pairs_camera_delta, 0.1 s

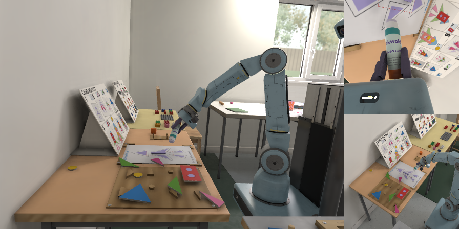R 11 59 1028, -70 72 -3, -57 -58 -58, 29. Base. Camera 349, 6 -98 -19

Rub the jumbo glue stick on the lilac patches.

position x=+13 y=+5 z=-31 rotation rx=+16.3 ry=-18.6 rz=-1.6 grip=-29 | base forward=+0 left=+0 turn_left=+0.0
